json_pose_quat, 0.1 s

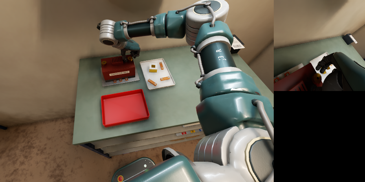R 610 -211 121, 1 1 -100, 29 -96 0, 38, tips 15 20 124, 24 73 126, 6 73 125, -10 41 63, -21 39 58. Base. Head -24 57. Camera 118 -32 604, 49 -22 -84, -41 -91 0
{"arm": {"position": [0.610, -0.211, 0.121], "rotation": [0.003, -0.989, -0.147, -0.004], "gripper": 0.038, "thumb": [0.015, 0.020, 0.124], "index": [0.024, 0.073, 0.126], "middle": [0.006, 0.073, 0.125], "ring": [-0.010, 0.041, 0.063], "little": [-0.021, 0.039, 0.058]}, "base": [0.000, 0.000, 0.000], "head": [-0.422, 1.001]}

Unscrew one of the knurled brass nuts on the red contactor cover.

{"arm": {"position": [0.610, -0.210, 0.121], "rotation": [0.004, -0.994, 0.109, -0.001], "index": [0.023, 0.072, 0.126], "middle": [0.006, 0.074, 0.125], "ring": [-0.010, 0.041, 0.065], "little": [-0.021, 0.039, 0.059]}}
